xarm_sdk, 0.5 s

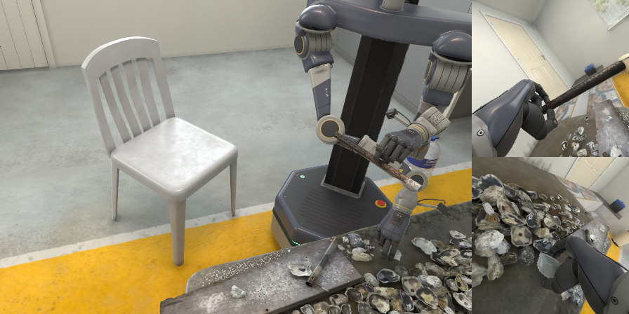R 386 238 47, 4 9 -100, 98 -21 2, 41, tips 15 19 124, 24 75 126, 6 75 125, -10 41 63, -22 39 57. L 449 108 389, 66 -29 -69, -64 27 -72, 2, tips 18 -37 105, 18 -62 107, 6 -45 63, -10 -43 56, -22 -42 50. Camera 1341 105 1021, -72 -32 -61, -45 89 5
right.set_servo_cartesian([385.7, 238.3, 46.8, 179.1, -5.4, 77.7])
right.set_gripper_position(363)
right.move_thumb(14.8, 19.1, 124.1)
right.move_index(23.8, 75.2, 125.6)
right.move_middle(6.2, 75.1, 125.0)
right.move_ring(-9.7, 40.6, 62.5)
right.move_little(-21.7, 39.3, 56.6)
left.set_servo_cartesian([448.9, 108.1, 388.9, -133.7, -0.2, -113.4])
left.set_gripper_position(15)
left.move_thumb(17.8, -36.6, 105.2)
left.move_index(17.9, -61.8, 107.0)
left.move_middle(6.3, -44.8, 63.0)
left.move_ring(-10.1, -43.2, 55.6)
left.move_little(-22.0, -42.1, 50.4)

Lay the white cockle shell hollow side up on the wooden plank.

right.set_servo_cartesian([385.6, 238.2, 64.5, 179.1, -5.3, 77.7])
right.set_gripper_position(335)
right.move_thumb(14.9, 20.8, 124.3)
right.move_index(23.6, 74.4, 125.4)
right.move_middle(6.2, 74.3, 125.1)
right.move_ring(-9.7, 40.5, 62.7)
right.move_little(-21.5, 39.3, 56.5)
left.set_servo_cartesian([448.4, 108.4, 390.2, -133.9, 0.0, -113.5])
left.set_gripper_position(1)
left.move_thumb(19.4, -55.8, 93.5)
left.move_index(22.7, -42.3, 93.7)
left.move_middle(6.3, -44.3, 63.4)
left.move_ring(-10.4, -42.6, 55.8)
left.move_little(-21.7, -42.1, 50.3)
